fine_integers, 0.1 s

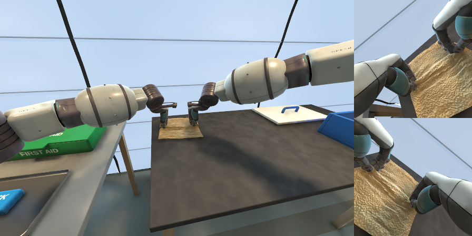R 870 -243 23, 0 -1 -100, 100 7 0, 0, tips 21 56 150, 28 67 153, 6 70 153. L 888 -60 22, 0 0 -100, -97 25 0, 0, tips 22 -53 151, 29 -73 154, 6 -71 153. Base. Head -11 29. Camera 274 -18 408, 86 -17 -48, -20 -98 0
86962,-24314,2316,21437,22907,-119,0,2142,5612,14968,2850,6663,15267,597,7007,15287,88776,-6048,2203,-19221,24826,-41,0,2211,-5253,15078,2928,-7309,15376,617,-7130,15273,0,0,0,-2001,4993

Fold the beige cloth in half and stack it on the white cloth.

87011,-24323,3101,21424,22902,-153,0,2514,7659,14029,2876,5031,14559,671,6342,14986,88770,-6051,2900,-19236,24826,38,0,2514,-7666,13968,2929,-5314,14573,651,-6532,15021,6,-7,-1,-2013,4993
